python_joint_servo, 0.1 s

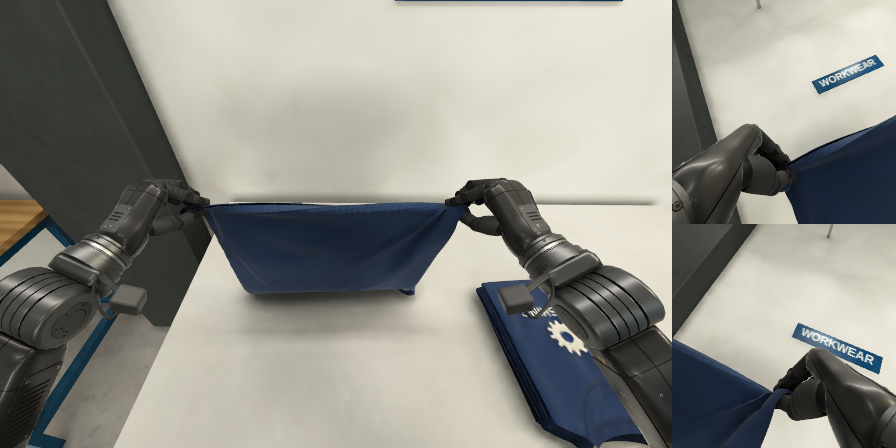R joints 3 44 0 143 -158 41 -141, 433 -201 391, 75 37 -55, 57 6 82, 0, tips 16 39 125, 21 50 126, 5 48 125, -12 47 122, -28 49 109. L joints 0 40 10 141 35 -40 26, 433 228 392, 75 -37 -55, -57 6 -82, 0, tips 16 -38 125, 20 -51 126, 4 -48 126, -13 -47 121, -28 -48 110. Torso joints 388. Base. Head 0 43. Camera 72 0 685, 73 0 -68, 0 -100 0
right.servo_j([0.059, 0.760, 0.006, 2.490, -2.760, 0.723, -2.455])
right.gripper.move(0.000)
right.move_thumb(0.016, 0.039, 0.125)
right.move_index(0.021, 0.050, 0.126)
right.move_middle(0.005, 0.048, 0.125)
right.move_ring(-0.012, 0.047, 0.122)
right.move_little(-0.028, 0.049, 0.109)
left.servo_j([-0.004, 0.690, 0.171, 2.456, 0.619, -0.705, 0.449])
left.gripper.move(0.000)
left.move_thumb(0.016, -0.038, 0.125)
left.move_index(0.020, -0.051, 0.126)
left.move_middle(0.004, -0.048, 0.126)
left.move_ring(-0.013, -0.047, 0.121)
left.move_little(-0.028, -0.048, 0.110)
torso.move(0.388)
base.move(0.000, 0.000, 0.000)
head.move(-0.001, 0.753)

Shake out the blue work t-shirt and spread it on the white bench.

right.servo_j([0.045, 0.759, 0.010, 2.494, -2.764, 0.719, -2.456])
right.move_thumb(0.019, 0.070, 0.110)
right.move_index(0.019, 0.031, 0.117)
right.move_middle(0.005, 0.041, 0.121)
left.servo_j([-0.018, 0.689, 0.175, 2.460, 0.620, -0.698, 0.445])
left.move_thumb(0.019, -0.071, 0.109)
left.move_index(0.019, -0.031, 0.117)
left.move_middle(0.005, -0.040, 0.121)
